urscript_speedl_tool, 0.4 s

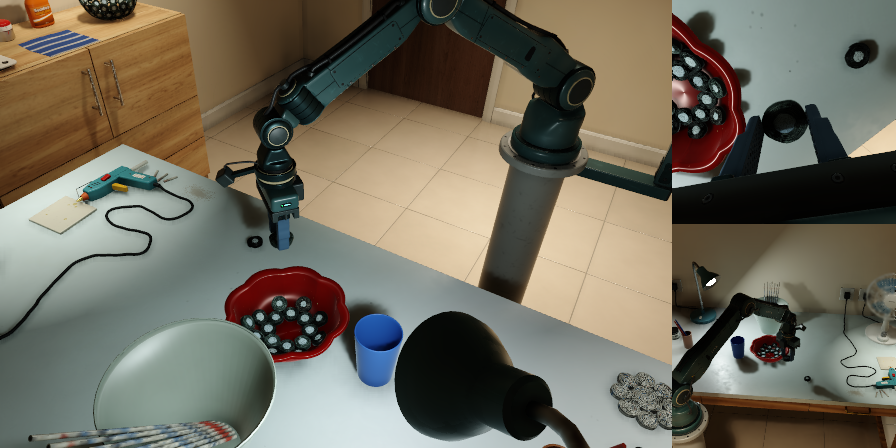R -95 621 740, -1 100 0, -36 0 93, 43. Camera 1472, 1 63 78, 100 -1 0

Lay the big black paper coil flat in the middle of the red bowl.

speedl(in_tool([0.051, -0.230, 0.020, 0.00, -0.16, 0.00]), a=5)
rq_move(163)
